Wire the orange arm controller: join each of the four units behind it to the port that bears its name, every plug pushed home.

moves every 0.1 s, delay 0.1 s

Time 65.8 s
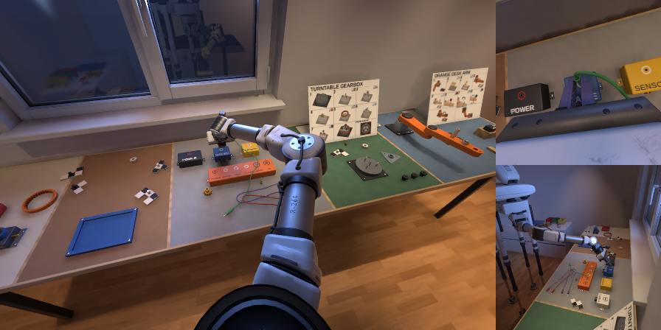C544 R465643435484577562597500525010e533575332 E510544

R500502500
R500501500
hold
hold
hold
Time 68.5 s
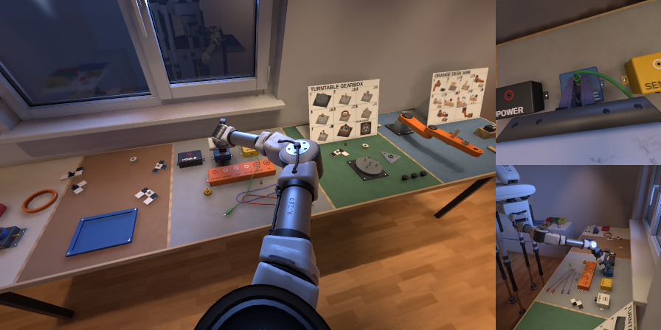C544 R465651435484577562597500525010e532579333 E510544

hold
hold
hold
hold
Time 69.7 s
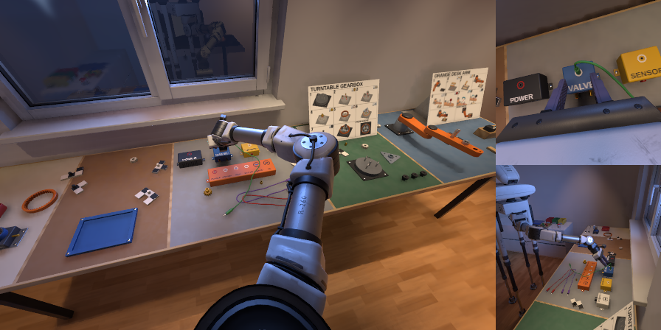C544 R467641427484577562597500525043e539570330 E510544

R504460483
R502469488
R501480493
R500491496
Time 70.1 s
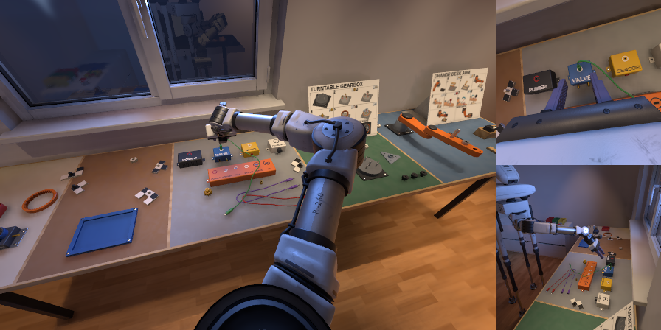C544 R469624420484577562597500525043e545559325 E510544

hold
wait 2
R500500500
R498500499499500502500
R495501497498501504500
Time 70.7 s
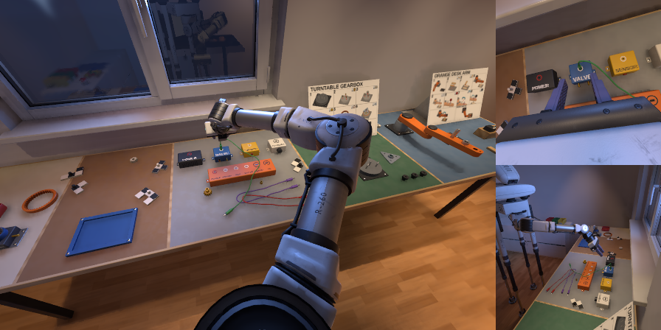C544 R469622419484577562597500525043e545558324 E510544

R492503495497502507500e502501499
R488504492496502511500e502498498
R485503490494503515500e503498498
R482502488492504518500e504500498
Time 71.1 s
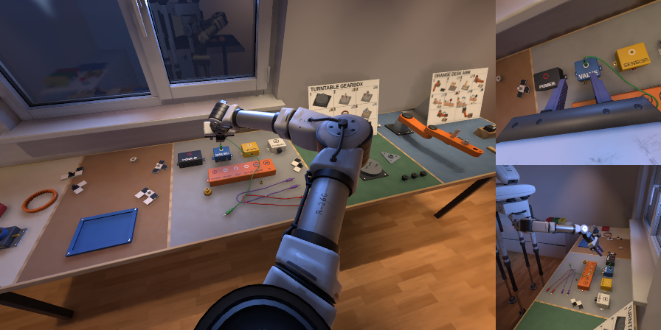C544 R466623417477577559597512522043e546558324 E510544

R479500487491505520500e504498497
R477498486490506523500e504499497
R476494487489508526500e505499497
R477491488487510529500e506499496
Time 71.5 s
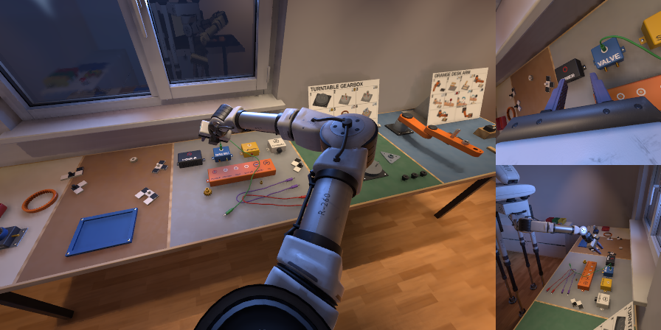C544 R457622411458575551590542511043e548557323 E510544

R478486490486512531500e506499496
R480481493485514533500e507499495
R484477497484517534500e507498495
R490475503483519536500e508500495
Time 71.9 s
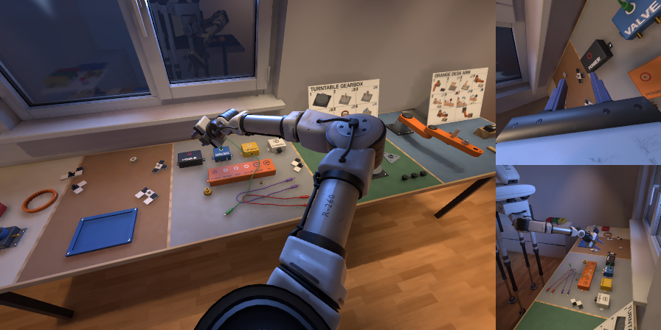C544 R447616407435561546561578484043e550556321 E510544

R497472509482521537500
R507472515481524538500
R517474519481527538500e508499494
R528478524481529538500e507495493
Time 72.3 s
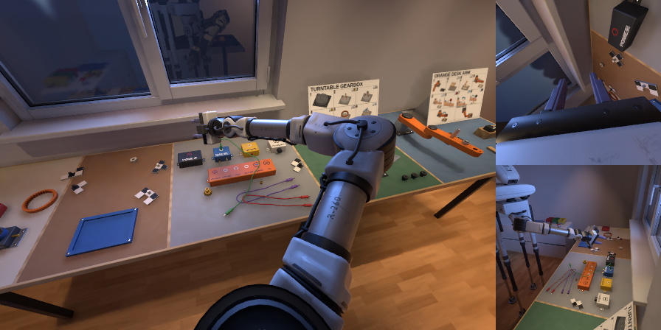C544 R446605411425535556503586449043e553556319 E510544

R538484527481531537500e507497494
R549492526482533536500
R559501524483536535500
R567509519483538533500
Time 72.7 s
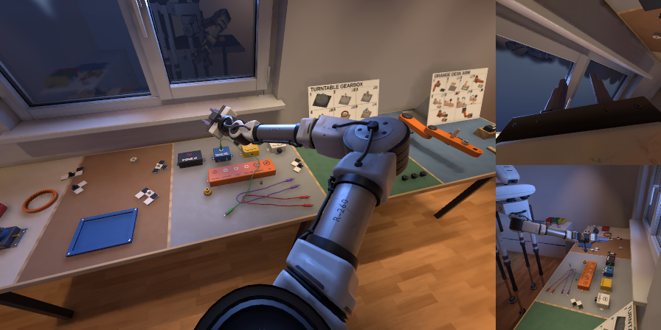C544 R462598422443518580436551443043e557554316 E510544

R573518512484539531500e506496493
R577525503485539528500e505494493
R578531493485540525500e505496494
R576535482486541522500e505498495
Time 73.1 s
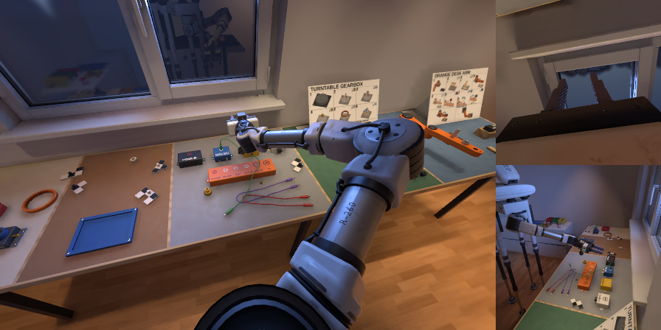C544 R493605427487523596401501486043e560553313 E510544

R573538471487541519500e504497495
R568537461488540515500e504497495
R561534453488538512500e504495494
R554531448488537509500e503496495
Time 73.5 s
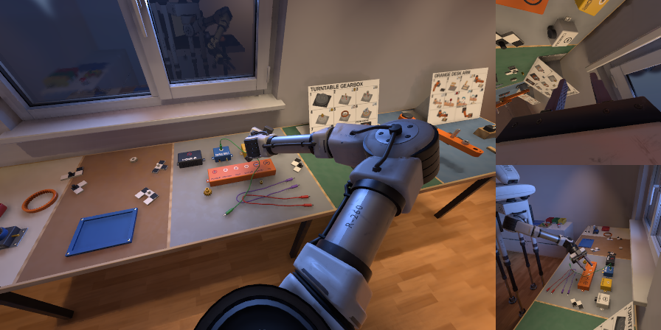C544 R525621416533544583415476546043e563552310 E510544

R546527445488535507500e503498496
R538522444489532504500e504499496
R532517445490529502500e503497496
R525513447490526501500e502498497
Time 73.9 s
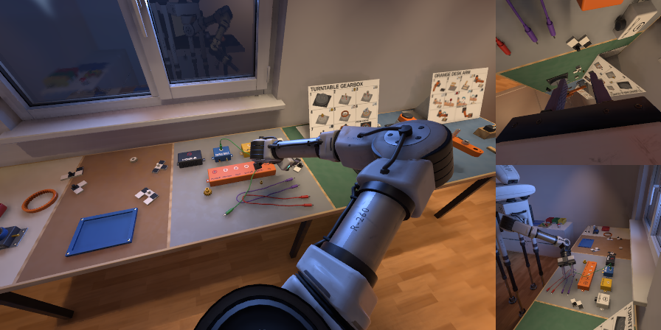C544 R546632392562561549453479586043e565551307 E510544

R519509451490522500500e502498497
R514505457491519499500e501499498
R510502464493516498500e500498499
R508501471494513498500
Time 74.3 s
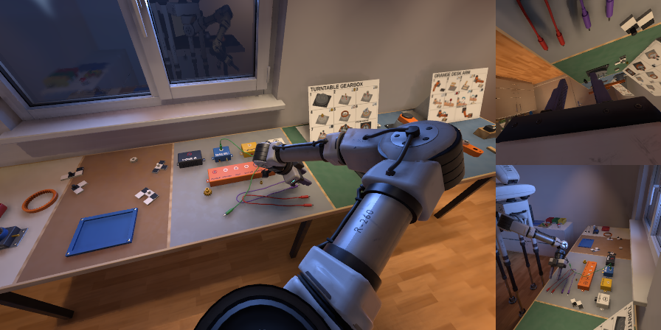C544 R556637371574565516485492599043e566550306 E510544

R505500478495510499500
R503500485497507499500
R501500492498503499500
R501500497499501500500
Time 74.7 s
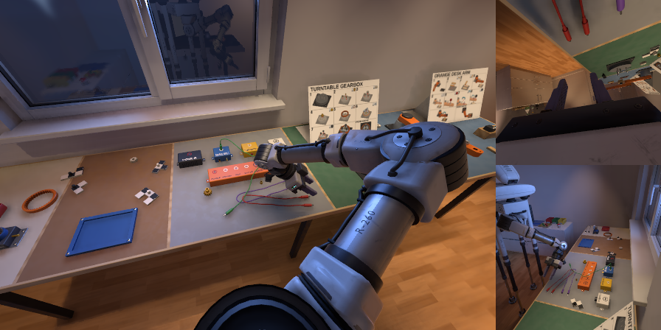C544 R558637361577564500500499600043e566550305 E510544

R500500500
hold
hold
R500506500
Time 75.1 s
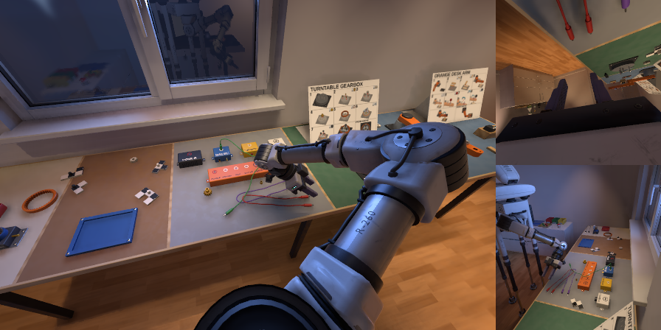C544 R559637360577564499501500600043e567550305 E510544

R500512500
R500518501
R500522501e499513507
R500520500e497509507
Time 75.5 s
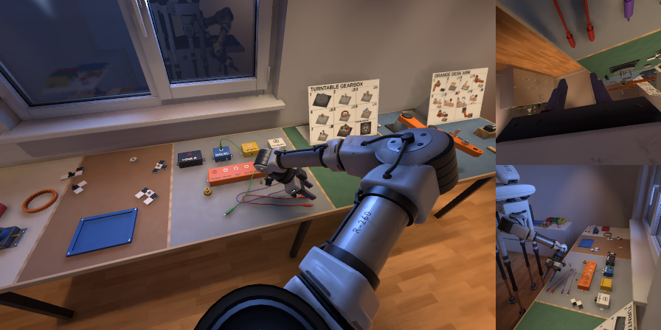C544 R559643360577564499501500600043e567554306 E510544

R499513500e499507504
R500507500
hold
R500501500
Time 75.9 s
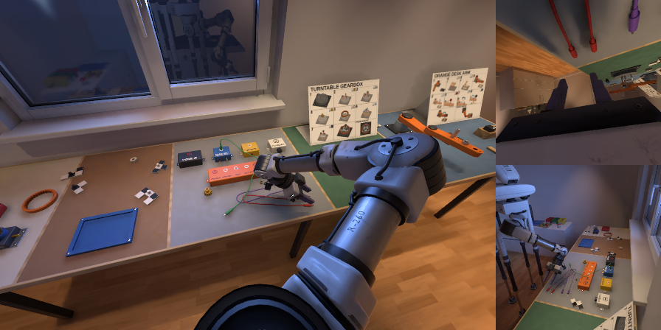C544 R559648360577564499501500600043e566558308 E510544

hold
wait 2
R501505500500499500481
R501511500500498500500
R501518501500497500500
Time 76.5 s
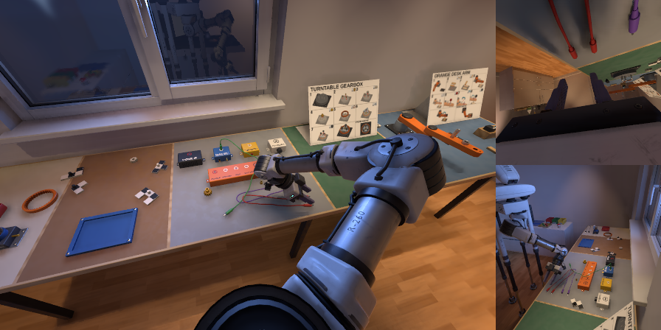C544 R559649360577564499501500600043e566558309 E510544

R501522501
R501522501500498500500
R501518501
R500514500
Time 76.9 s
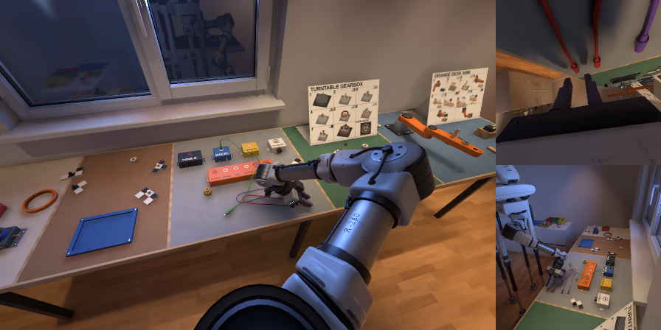C544 R559657360577564502498500600024e566564310 E510544

R500510500
R500506500
R500503500
hold
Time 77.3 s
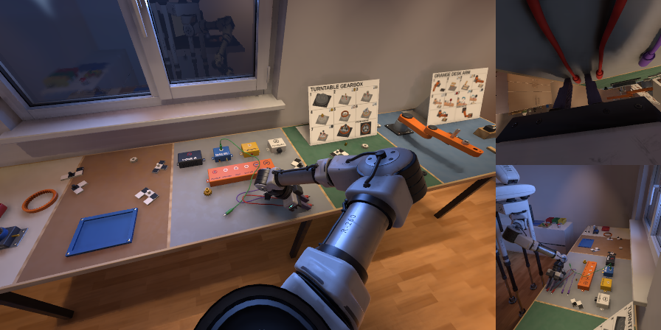C544 R559662360577564502497500600024e566567311 E510544

hold
R500502500500500501475
R500501500e498496501
Re498497501
R500501500500500500500
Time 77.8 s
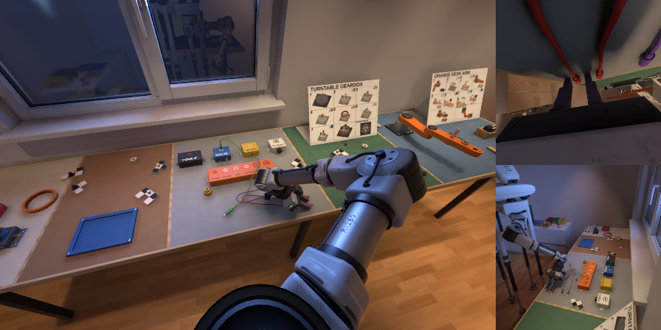C544 R559662361577564502497500600023e566567311 E510544

hold
hold
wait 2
R501496499
R500490499
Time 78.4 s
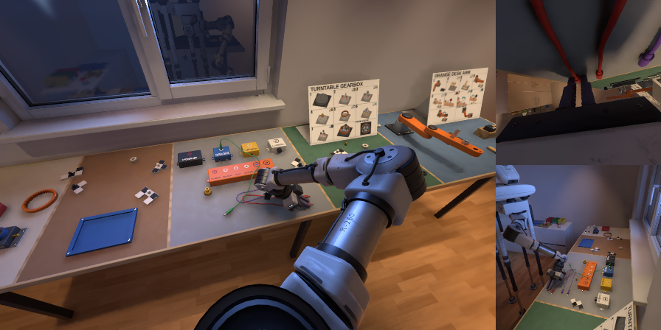C544 R559662361577564502497500600010e566566311 E510544

R499480500501501501500
R497472501502502503500
R494466501503503507500
R489464501505505510500e508475482
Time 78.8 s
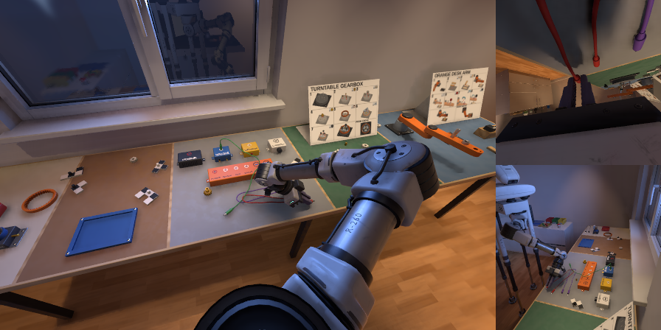C544 R559654360575566502498498600010e567561309 E510544

R481467499506507512500e507478483
R473473497507508514500e506485486
R464481495507508515500e506493489
R457487493507508515500e504498494
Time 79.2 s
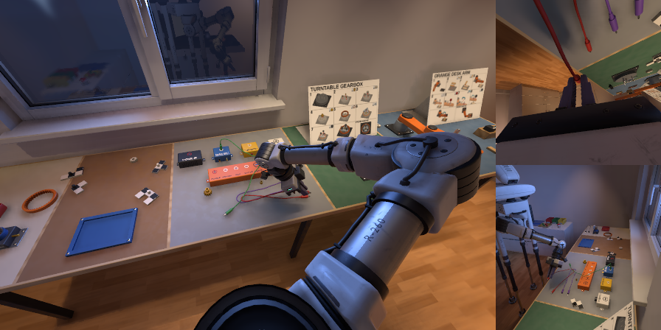C544 R551640360563578502509490599010e571552301 E510544

R454490492508508515500e502501497
R453491491508508515500e503503497
R453492490507508515500e503505499
R453491491507508515500e502505500
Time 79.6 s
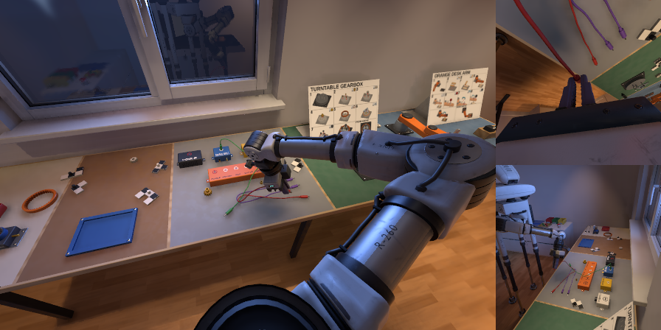C544 R531634356544590506523482596010e572552299 E510544

R453490492507508515500e501505501
R452491493508508515500e500506503
R453492495508508515500e499507505
R454493499507508515500
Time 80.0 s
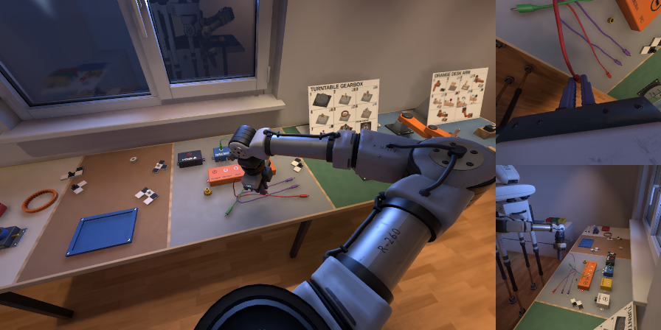C544 R511630352524596512539479590010e572554300 E510544

R456496508507508515500
R458499517508508515500
R460501525508508515500e491517516
R461503530508507516500e491516515
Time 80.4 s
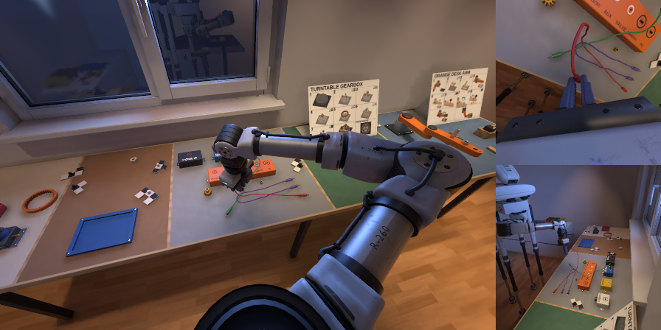C544 R491628355505598521554480581010e570560305 E510544

R462504533508507515500
R463504533508508515500
R466504534509508515500
R471504537509508515500
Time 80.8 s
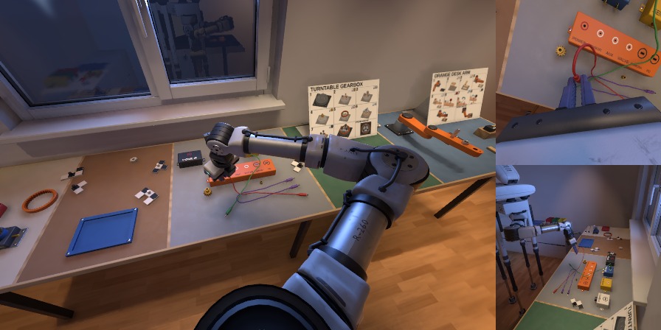C544 R474630368486594532568486572010e565568312 E510544

R479505541509508515500e495525507
R487507543508508515500e496526505
R494510541507507513500
R498514536507506511500
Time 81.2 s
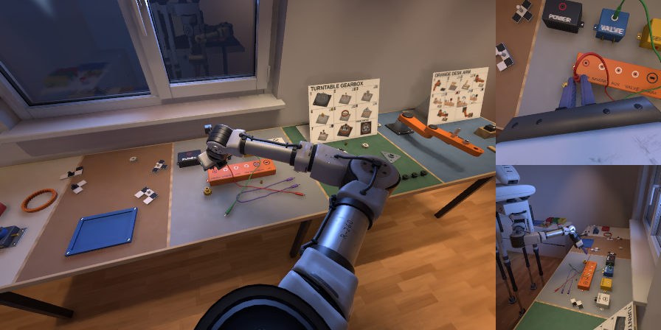C544 R464631385470584545578494562010e562578316 E510544

R499520525505504508500
R500523515503502504500e499518499
R501521507
R501517502
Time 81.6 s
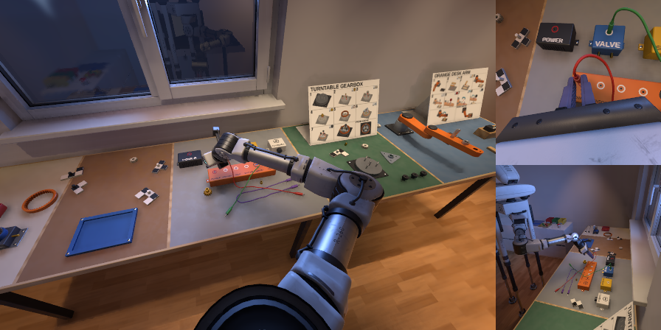C544 R463640397464577552582501557010e561590317 E510544

R501510500
R501505500
hold
hold
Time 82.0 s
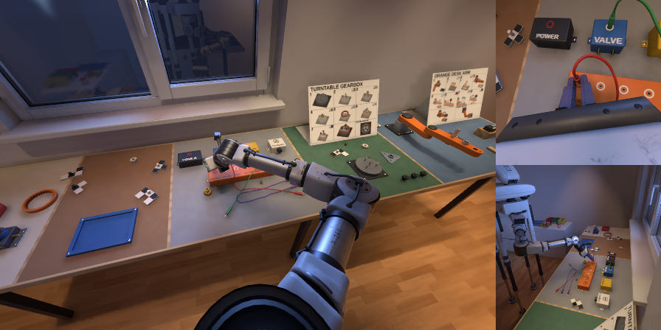C544 R463644397464577553582500557010e560593316 E510544

hold
R499503499
R499506499
R499508498
